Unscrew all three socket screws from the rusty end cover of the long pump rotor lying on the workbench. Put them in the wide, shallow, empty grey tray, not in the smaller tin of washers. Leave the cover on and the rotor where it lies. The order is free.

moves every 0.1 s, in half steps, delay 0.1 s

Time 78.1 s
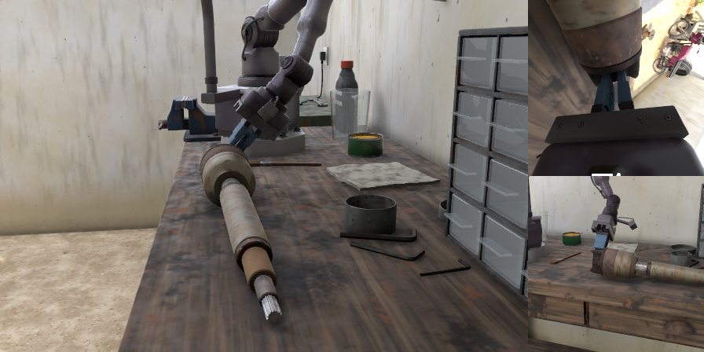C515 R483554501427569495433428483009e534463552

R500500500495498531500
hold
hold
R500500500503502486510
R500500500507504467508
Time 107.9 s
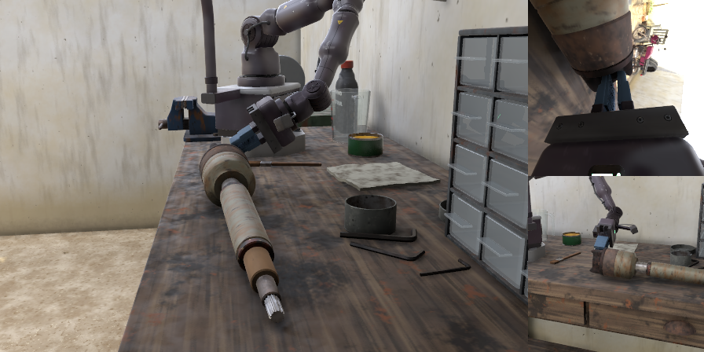C515 R483554501415551491450414485013e546476555

R500500502511508427500
R502500500514510408500e343392474
R502498498515508402500e342426483
R500498498512506415500e370462488
R500498498506504437500e415488490
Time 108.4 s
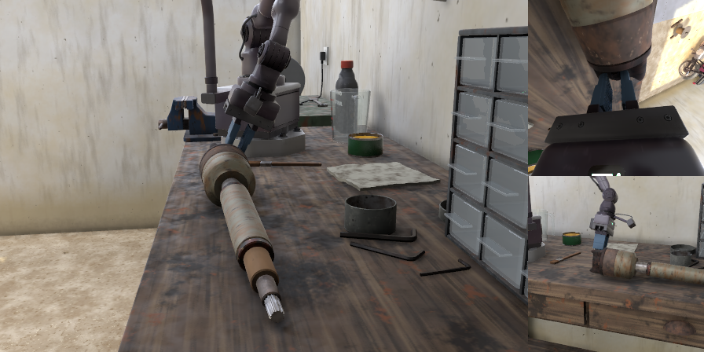C515 R483554502474596505405475483017e508452548

R502500498504502461500e453502492
R500502500502502484500e482504496
hold
R500502500500500500500
hold
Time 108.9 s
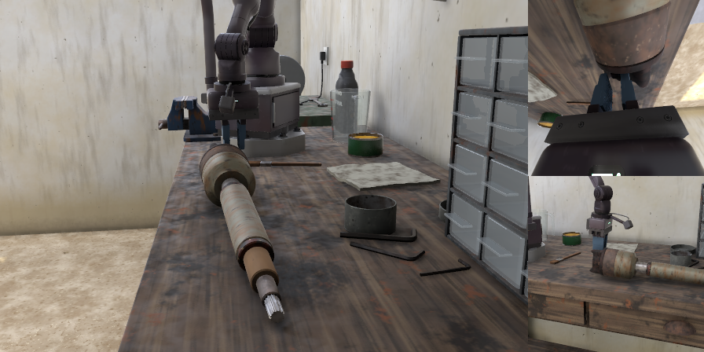C515 R483554501498600508401500485017e502452547

R500502500499498510483
R500502502497498528500
R498502502493496553500e589512510
R496502502490494581500e628534514
R498504504487492600500e655572520
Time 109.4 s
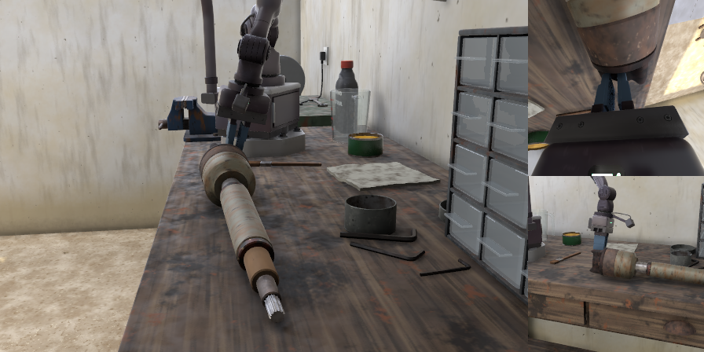C515 R483554501459591502410460483009e521455549

R498504504488490606500e665620529
R498500502489492593500e629630530
R498500500493496553500e560578517
hold
hold
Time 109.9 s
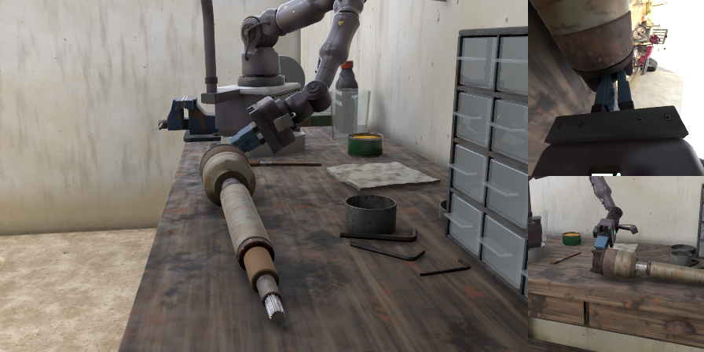C515 R483554501413549490452413486009e547478555

hold
R502500502505502486510
R502500502507504467508
R500500502510506439500
R500500502514508412500e353384472
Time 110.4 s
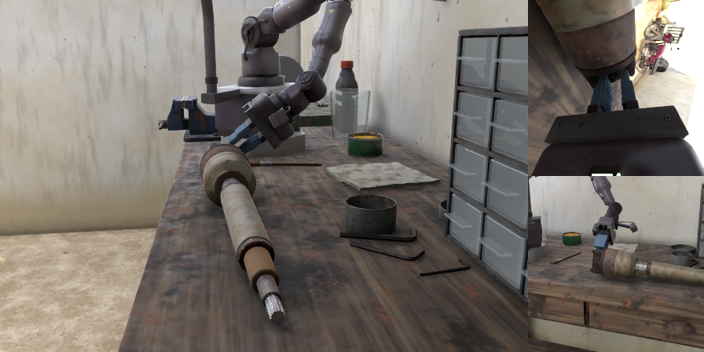C515 R483554502429571496431430483017e536465552

R500498500515508402500e337406479
R500498498513508406500e352446486
R502498496509506429500e394480488
R502500498506504453500e439498492
R502502500502502476500e473502494
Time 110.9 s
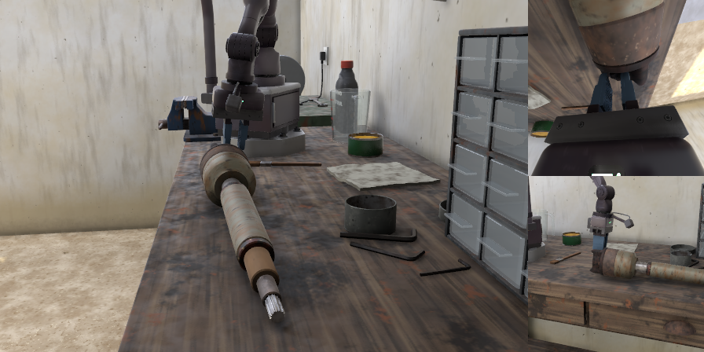C515 R483554501494600508401496485017e503452547

hold
hold
hold
R498502502498498520483
R498502502496496543500
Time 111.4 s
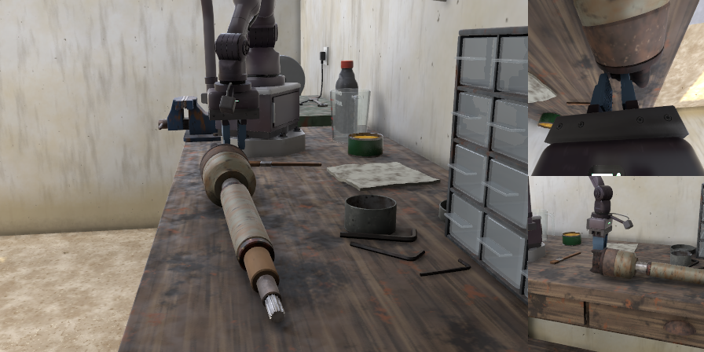C515 R483554501496600508401497485015e502452547

R498502502493494571500e616526511
R498502502489492595500e644554519
R498504502486490604500e665600527
R498502502486490604500e647630530
R500500500491494571500e582598518
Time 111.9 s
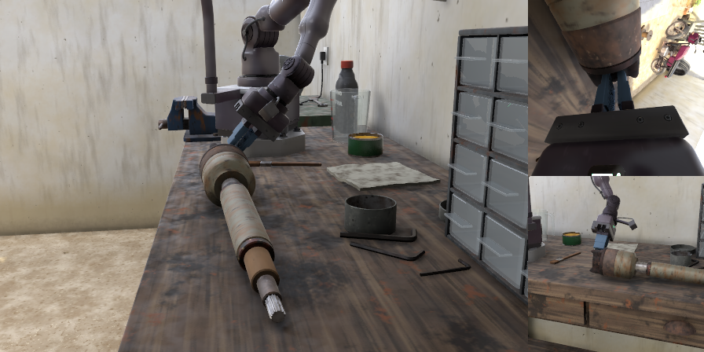C515 R483554501420559493442420485009e543472554

R500500500497498528500
hold
R500500500
R500500500502500498510
R500500500503500488508
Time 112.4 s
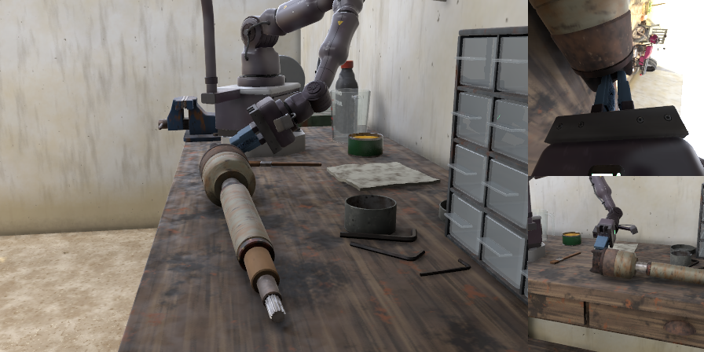C515 R483554501414550491452414486011e546477555

R500500500506502473500
R500500502511506445500
R502500502514508416500
R502498500513510404500e337402479
R500498500513508404500e350442486
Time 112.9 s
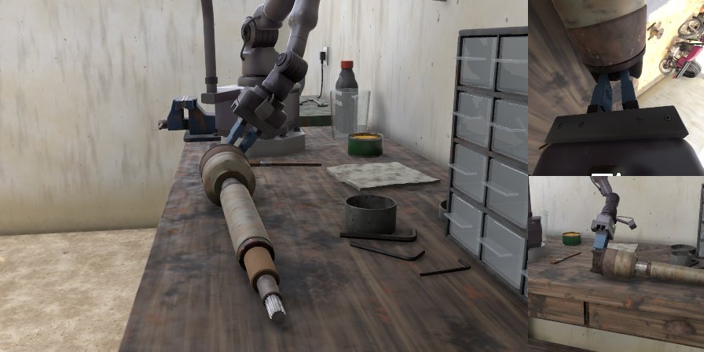C515 R483554502456590502411457483017e519455549

R500498498509506423500e389476490
R502500496505504447500e431496490
R502502498503502472500e467504493
hold
R500502502502500498500
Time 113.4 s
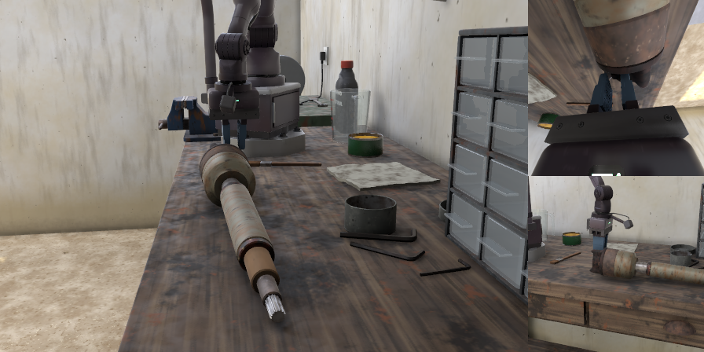C515 R483554501498600508401499485017e502452547

hold
R498500500500500502483
R498502502498498516500
R500502502495496537500
R500504504494494563500e605520510
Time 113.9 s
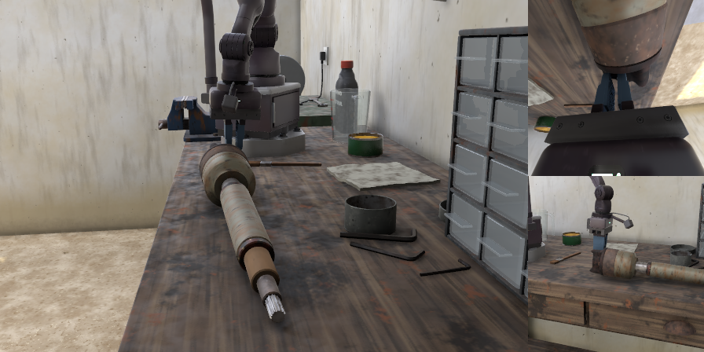C515 R483554501485599506402486484009e509452548

R498504504490492587500e636544515
R496504504487492600500e656584520
R496504502488492606500e659628527
R498502502490492583500e609618524
R500502502496496539500
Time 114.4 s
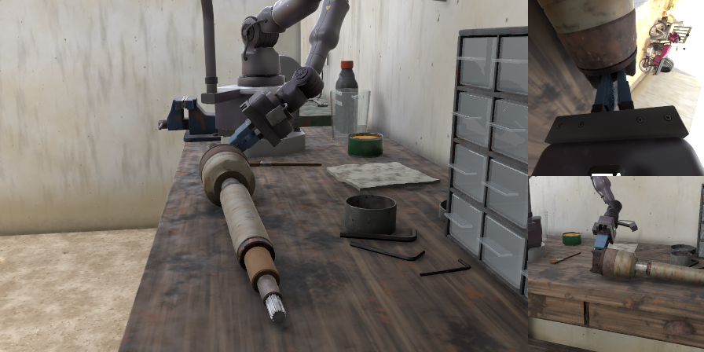C515 R483554501415553491449415485009e546476555

R498500500
hold
hold
R500500502503500486510
R500500502507502467508
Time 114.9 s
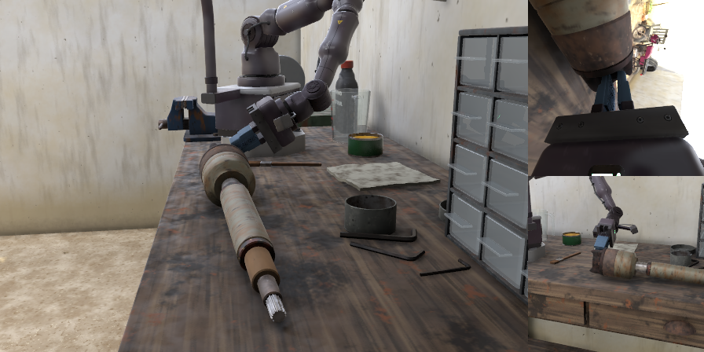C515 R483554501414551491451414486009e547477555

R500502502512506439500
R502500502514510414500e351386472
R502498500513510404500e337408479
R500498498513508406500e354448485
R500498496509504427500e395480490
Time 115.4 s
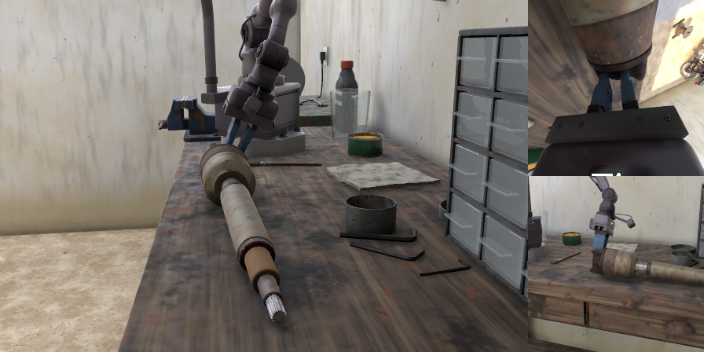C515 R483554502475597506404476484017e510452548

R502500496504502451500e437498492
R502502500502502476500e473504494
R500502500
hold
hold
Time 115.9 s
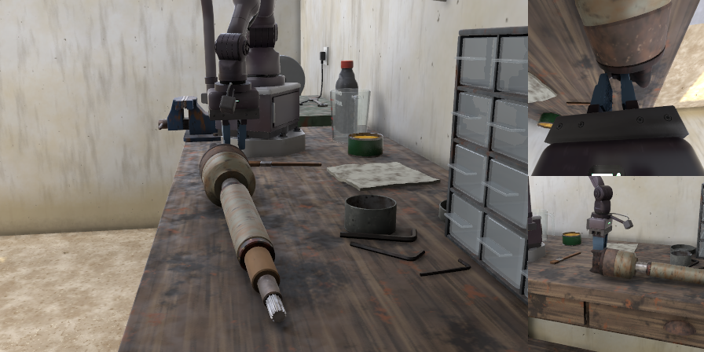C515 R483554501498600508401499485017e502452547

hold
R500502502500498518483
R498502502496496543500
R498502502491494571500e616524511
R496502502488492591500e638550517
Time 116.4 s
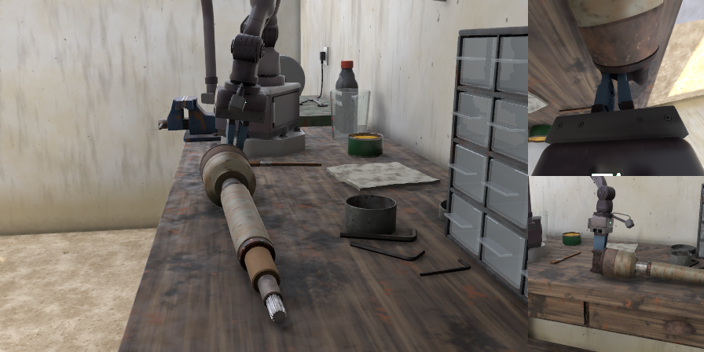C515 R482554501467594503407468483009e517454549

R500504502487492602500e659594523
R498502502486492604500e655634530
R500500500491492573500e595606523
R500500500497496530500
hold
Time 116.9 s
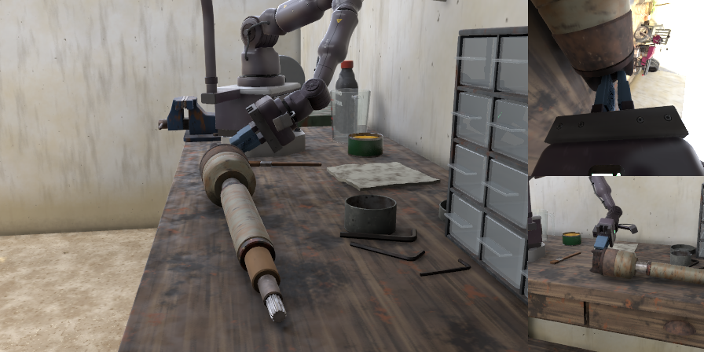C515 R483554501414550490452413486009e547477555

hold
R500500500505502486510
R500500500507504467508
R500500502510506439500
R502500502514508412500e351384474
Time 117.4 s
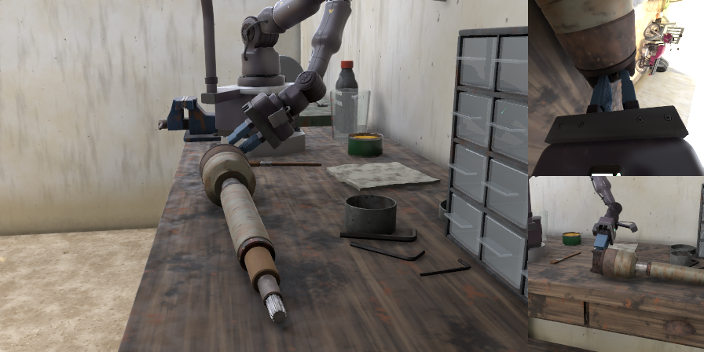C515 R483554502429570496431430483017e536465552

R502498500515510402500e335408479
R500498500513508406500e352448486
R500498498509506427500e395480490
R502500496505504451500e439498492
R502502500502500476500
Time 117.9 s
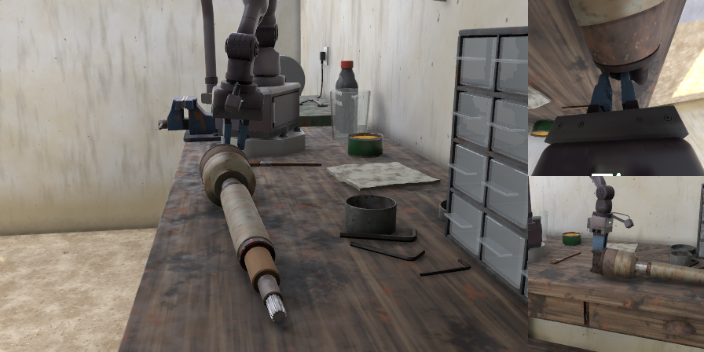C515 R483553501492599508401493485017e506452548

hold
hold
hold
R500502500498500520483
R498502500496498545500
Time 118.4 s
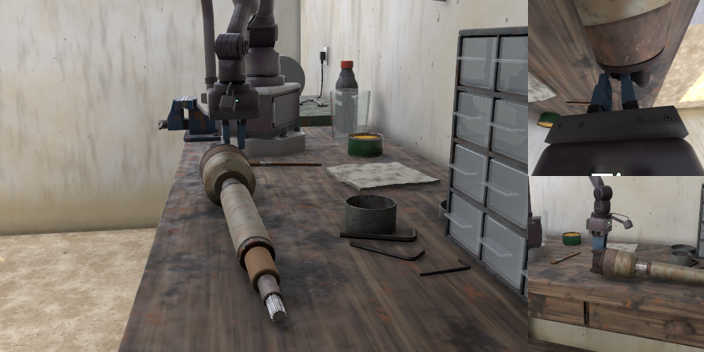C515 R483554501496600508401497485017e502452547

R498502502493494571500e616524511
R498502502488492591500e638550517
R500504502487490600500e659594523
R498502500486490604500e656634532
R498500500489492575500e597608525
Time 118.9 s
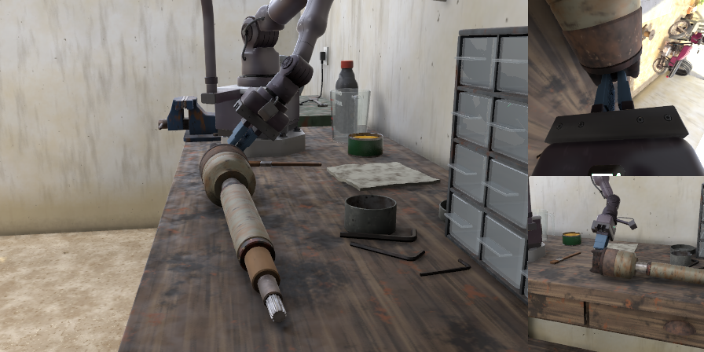C515 R483554501427569495433428484009e534463552

R500500500497496530500
R498498498501500506500
hold
R500500500502500500510
R502500500503502490508
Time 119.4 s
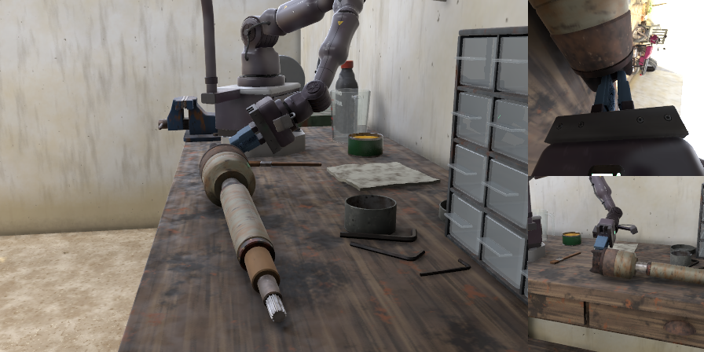C515 R482554501414550491452414485019e547477555

R502500500504502476500
R500500502509504447500
R500500504514508418500
R502498500515510404500e339398477
R500498498513510404500e348438484
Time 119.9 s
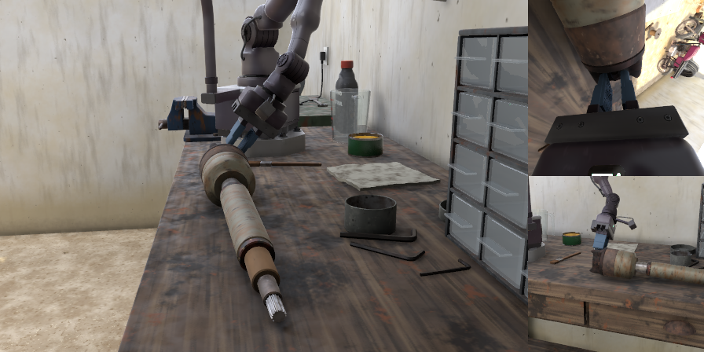C515 R483554502446584500417447483017e529460550

R500500498509506421500e382472489
R502500498505504443500e425494491
R502502500503502468500e463502493
R500502500
hold
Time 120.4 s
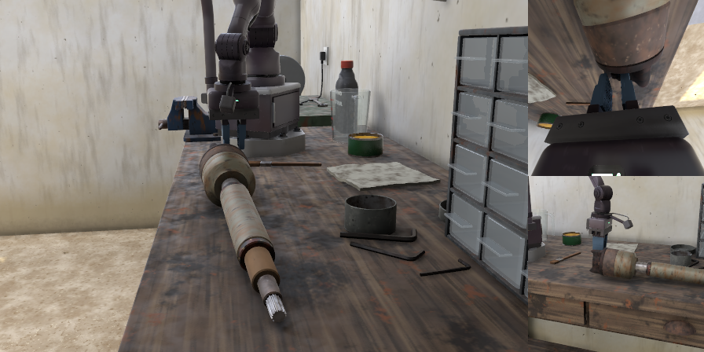C515 R483554501498600508401499485017e502452547

hold
R500502500498498520483
R498502502496496543500
R498502502492494569500e614524511
R496502502488492591500e638550517
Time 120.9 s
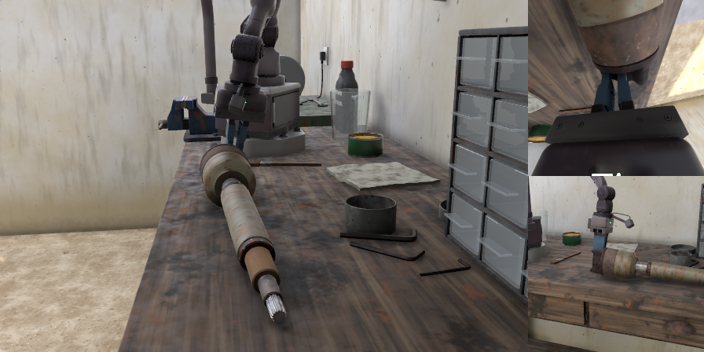C515 R482554501468595504407469483009e517454549

R500504502485492602500e659594523
R498502502486492604500e654634532
R500500500491492575500e595608523
Re531546507
R498498500501500506500
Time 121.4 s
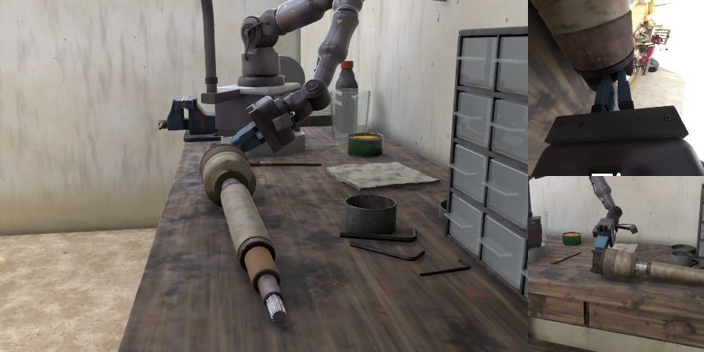C515 R483554501414550490452414485009e547478555

R500500500
hold
R500500500502500500510
R500500500503502490508
R502500500506504473500
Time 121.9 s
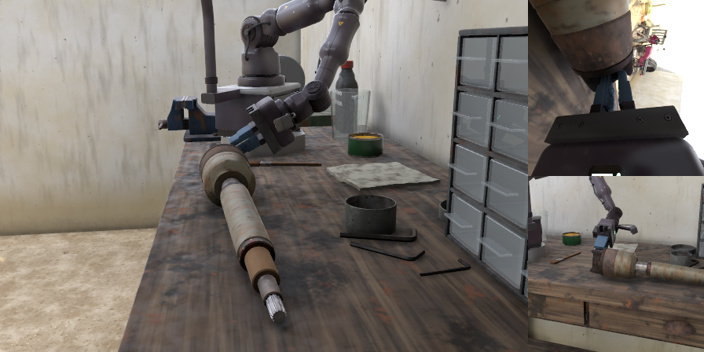C515 R483554501414550491451414485018e547478555

R502500502509506447500
R502500502512508418500
R500498500515508404500e337396477
R500498500513508404500e346436484
R500500498509506421500e382470489
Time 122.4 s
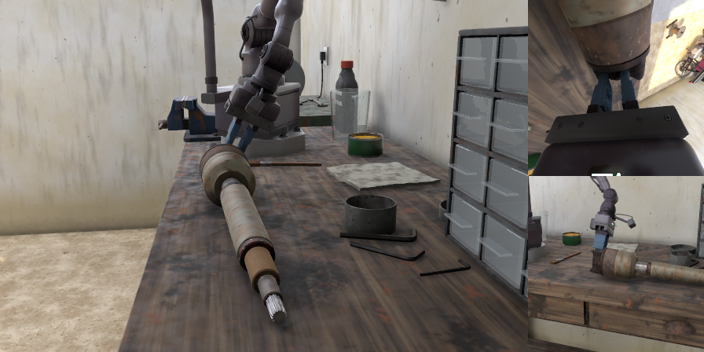C515 R483554502463593503408464483017e521455549

R502500496505504445500e427494491
R502500498503502470500e463502493
R500502500503500488500e488502497
R500502502
hold
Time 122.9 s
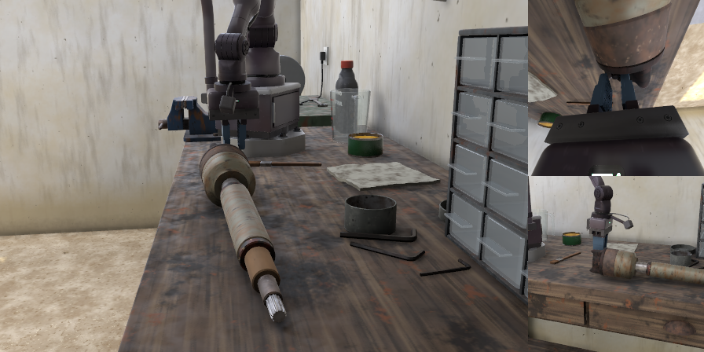C515 R483554501498600508401500485017e502452547

hold
hold
R500502502498498520483
R498502502494496545500
R498502502491494571500e618524513
R496502502487492594500e642554519
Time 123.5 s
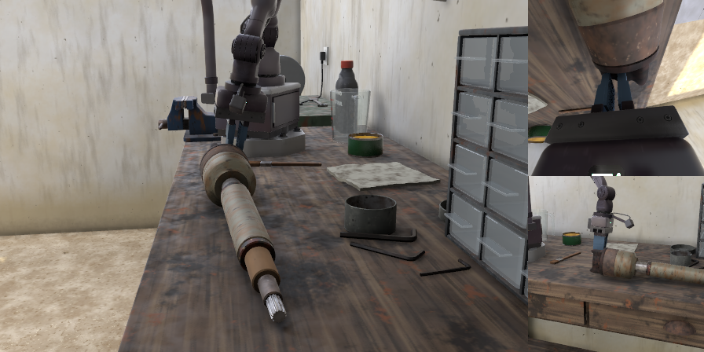C515 R482554501467594503407468483009e518454549

R500504502486492604500e663600525
R498502500486492604500e652636532
R500500500491494571500e589604524
R500500500497498528500
hold
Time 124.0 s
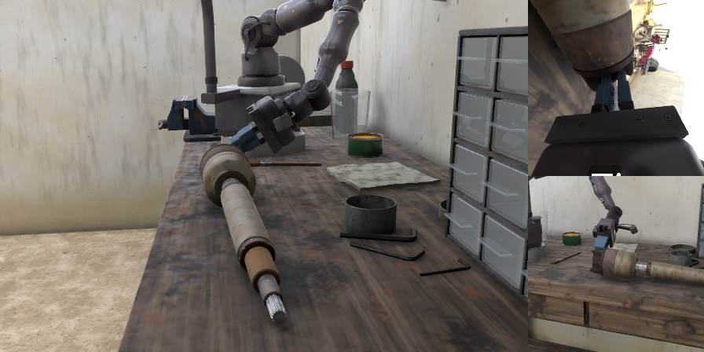C515 R483554501413549490452413486009e547478555

R500500498502500500500
hold
R500500500502500500510
R502500500503502488508
R502500500505502471500
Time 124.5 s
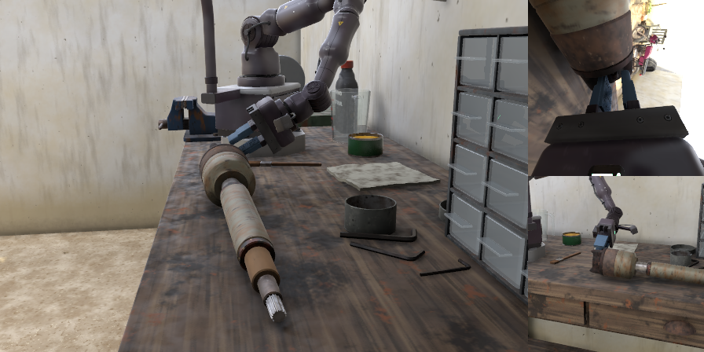C515 R483554501414550491451414485019e547478555

R500500502509506445500
R500500502512508416500
R502498500513508404500e337400477
R502498498513508404500e350440484
R502500498511506423500e386476489
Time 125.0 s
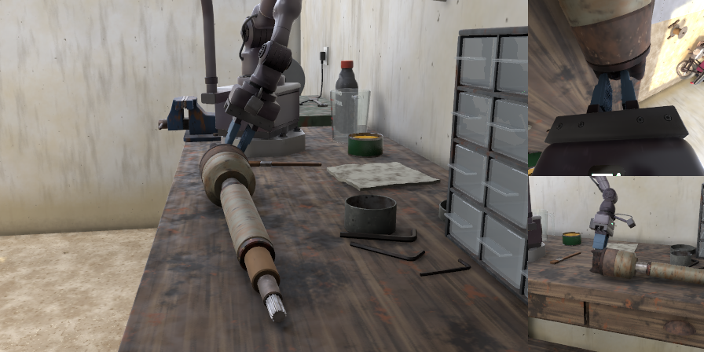C515 R483554502472596505405474483017e512452549

R500500498507504447500e431496490
R500502500503502472500e467502493
R500502500501500490500e490502497
R500500500500500498500
R500500500
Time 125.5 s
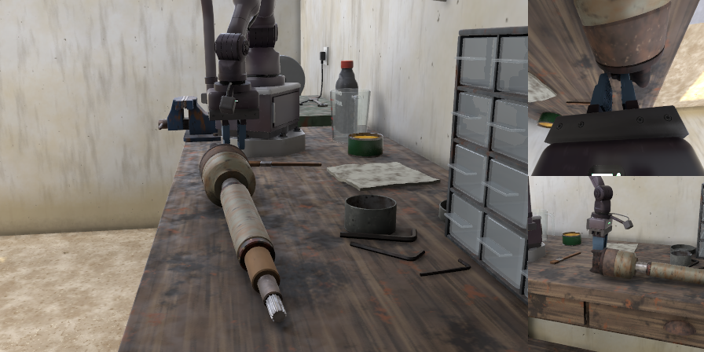C515 R483554501498600508401499485017e502452547

R500500500500500502483
R500502502498498516500
R498502502495496537500
R498504502494496565500e607522510
R498504502488494591500e640550517
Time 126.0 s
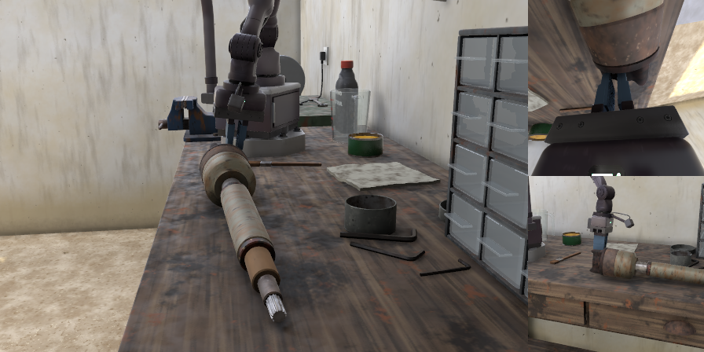C515 R483554501470595504406471483009e516454549

R498506504486490604500e663592523
R496504502488490606500e653630528
R498502500491494577500e594610521
R498500500495498535500e533550507
R498500500
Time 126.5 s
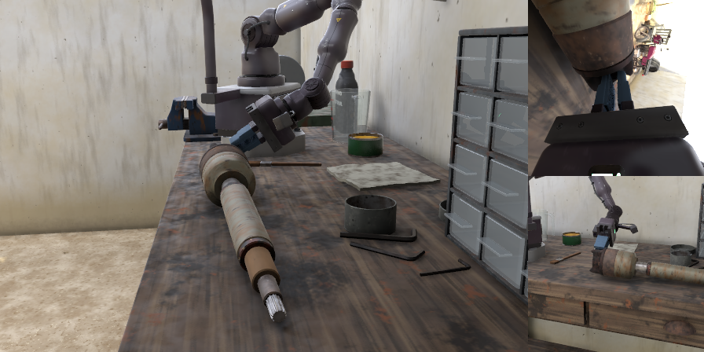C515 R483554501414550490451414485009e546476555

hold
R500500500502500500510
R500500500503502492508
R502500502504504478500
R502502502507506451500
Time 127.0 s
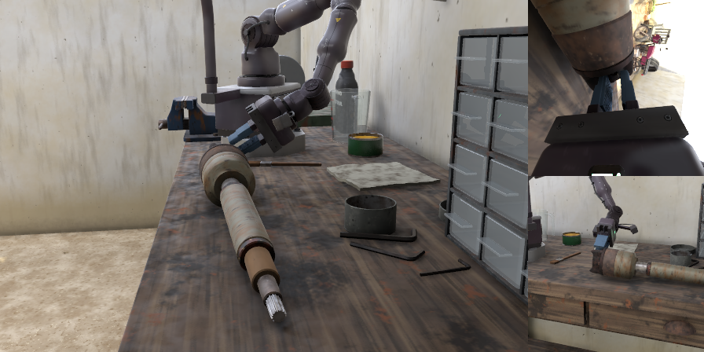C515 R483554501416554492448416485017e546476554

R500502502513508420500
R500498500515508404500e337394477
R500496500513508402500e344432484
R500498498510506419500e378468489
R502500496507504441500e421494491
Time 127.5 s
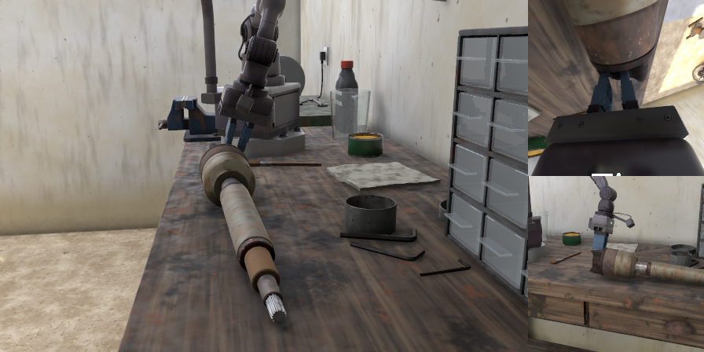C515 R483554502477597506404478484017e513453549

R502502498503502468500e461502494
R500502500501500488500e486502497
hold
hold
R500502502500500504483
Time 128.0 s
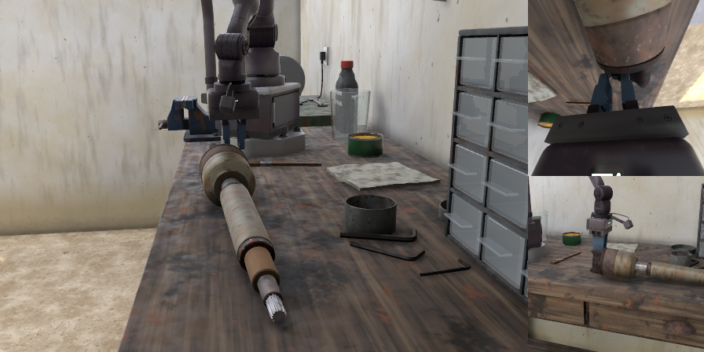C515 R483554501498600508401499485017e502452547

R500502502498498520500
R500502502496496541500
R498504502492496569500e612524512
R496504502488494591500e638550515
R498504502487492602500e659594523
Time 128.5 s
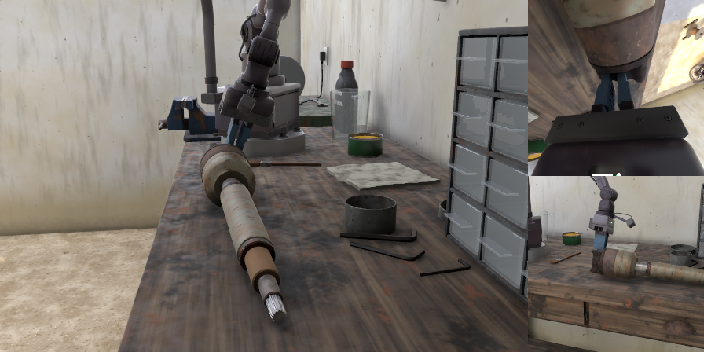C515 R483554501459591502410460483009e517454549

R496502502488490604500e655634530
R498500500491492573500e595608523
R498500500497498530500e531546507
Re502508498
hold
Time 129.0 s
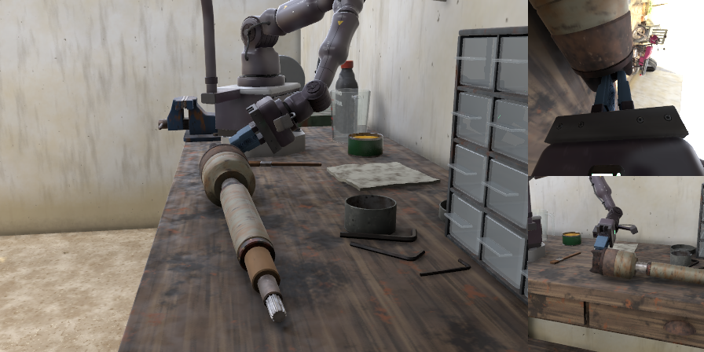C515 R482554501414549491452413485009e547477555

R500500500500500500510
R502500500503502490508
R502500502506504475500
R500502502509506447500
R500502502512508418500
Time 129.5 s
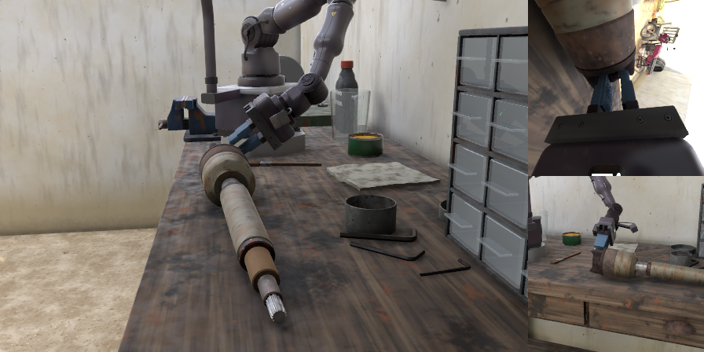C515 R483554502421561494440422484017e543473554

R502498500513508404500e337396477
R502496498513508404500e346436486
R500498498511506421500e382472489
R500500498507504443500e427494491
R502502500503502470500e463502493
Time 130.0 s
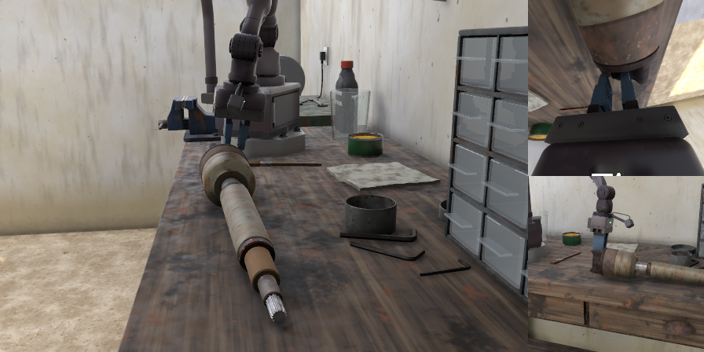C515 R483554501489599507402490484017e507452548

R502502500501500488500e488502497
Re498502498
hold
R498500500500500502483
R498502500498500516500
